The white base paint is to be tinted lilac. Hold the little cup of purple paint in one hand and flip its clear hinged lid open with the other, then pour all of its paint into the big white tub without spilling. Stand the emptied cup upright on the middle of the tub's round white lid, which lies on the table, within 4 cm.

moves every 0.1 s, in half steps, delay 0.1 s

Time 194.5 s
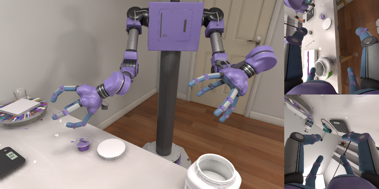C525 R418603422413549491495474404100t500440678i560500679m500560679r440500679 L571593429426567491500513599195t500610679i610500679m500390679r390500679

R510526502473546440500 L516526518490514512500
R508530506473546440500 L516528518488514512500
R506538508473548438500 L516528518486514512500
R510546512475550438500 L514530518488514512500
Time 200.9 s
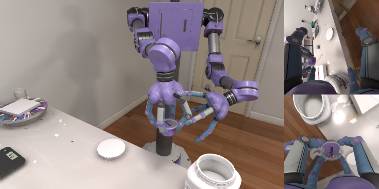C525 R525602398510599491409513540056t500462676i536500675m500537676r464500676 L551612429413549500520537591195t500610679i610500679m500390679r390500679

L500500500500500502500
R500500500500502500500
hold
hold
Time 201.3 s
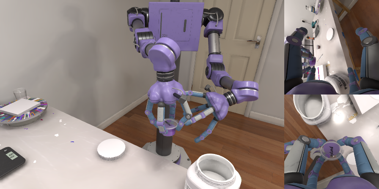C525 R525601397510599490410513541056t500462676i536500676m500537676r464500676 L551612429412548500520537591195t500610679i610500679m500390679r390500679

L482502494
L464502488500500498500
L460500486
L470494490
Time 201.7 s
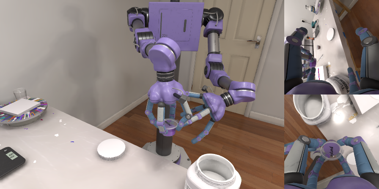C525 R525601397510599490410513541056t500462676i536500676m500537676r464500676 L546613428413549500520537591195t500610679i610500679m500390679r390500679

L484492496
L492488498
L496484500
L496480500
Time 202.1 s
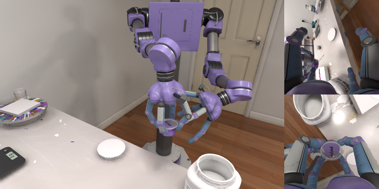C525 R525601397510599490410513541056t500462676i536500676m500537676r464500676 L543611427413549500520537591195t500610679i610500679m500390679r390500679

L494478502
L494474502
L492472500m504498499
L492472500
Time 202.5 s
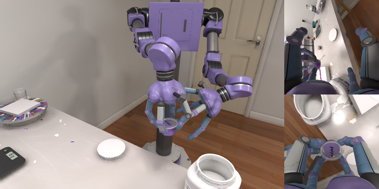C525 R525601397510599490410514540055t500463676i537500676m501537676r464501675 L542607427413549500520535591195t500610679i610500679m494393680r390500679

Ri472502486r525501488 L490472500m506495498
L490470500m508493498
Rm498470485r524500490 L490470500m511492498
L492474500m513490497
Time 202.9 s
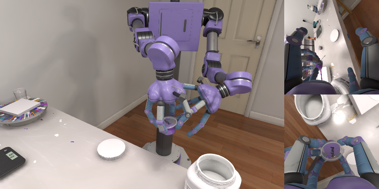C525 R525600397511599490410514540054t500464675i537501676m501537676r466501674 L540602427413550500520534592195t500610679i610500679m490395680r390500679

Lm512491497
Rm501474486r520500491 Lm512491497
L496496500m513491496
Lm514491496
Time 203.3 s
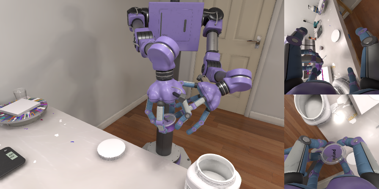C525 R525600397511599490410514541050t500465675i536502676m500535675r468501673 L540600427413549500519535592195t500610679i610500679m495392680r390500679

L498496500m515491496
Rt500512495i473500485r519500492 L502506498m515490495
L504516498m515490495
R500510502500500504500 L504526498494502504500
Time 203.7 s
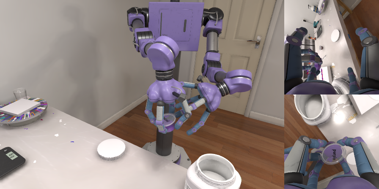C525 R524600397511599490410514541050t500465675i536502676m500535675r468502673 L540601427413549500519534592195t500610679i610500679m501391679r390500679

R496508500498500506500 L502532496494502504500m509491496
R486506496496500510500 L492536490492504508500m507492496
R476504490496500514500t500514494m502475487 L478536486492502512500m502494497
R468502488494502516500 L466528484492502516500m499497499
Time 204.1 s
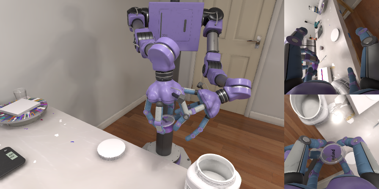C525 R522601396507599489409511540050t500464675i535501675m499534675r467501674 L539608425411545499519539590195t500610679i610500679m511385676r390500679

R464498488494502518500 L462522484492502516500m497500500
R470500490494500516500 L468516486494500512500m492505503
R478496490496500512500i475500487m504475487 L476510490496498508500m492507503
R488498496 L486504496498498506500m493506503
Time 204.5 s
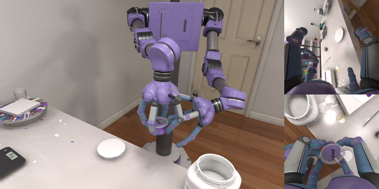C525 R515601394495599485409502541050t500464676i535501675m499534675r467501675 L532611422407535498515544588195t500610679i610500679m505385677r390500679

R496498498498500502500
R500502500 L500500500500500500500
hold
hold
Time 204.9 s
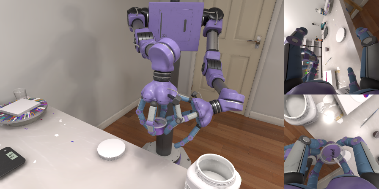C525 R514601393494599484409501541050t500464676i535501675m499533675r467501674 L531612422406534498514545588195t500610679i610500679m500390679r390500679

L498498502
R500498500 L496494502
L494490502
Ri474500487m505476487 L498486502
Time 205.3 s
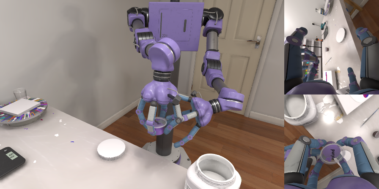C525 R514601393494599484409501541050t500464676i535501675m499534675r467501674 L530611422406534498514545588195t500610679i610500679m500390679r390500679

L500482502
L502480502
L502480504
Rt500515493r519500492 L502478504
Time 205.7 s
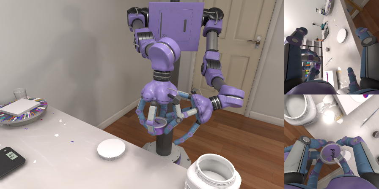C525 R514601393494599484409501541050t500464676i535500675m500533675r468501674 L530607423406534498514545588195t500610679i610500679m498391679r390500679

L502476502
L502476502m505498499
L500482502m506496498
Lm507494497
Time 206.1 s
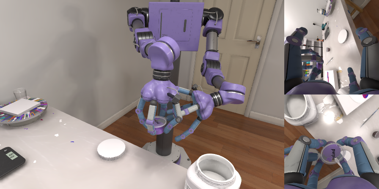C525 R514600393494599484409501541050t500464676i536500676m501534675r468501674 L531604423406535498514544589194t500610679i610500679m494395681r390500679

Ri472501485r518499492 Lm508491497
Lm508490497
L500498498m509489496
Rr517498493 L500512498m510489496
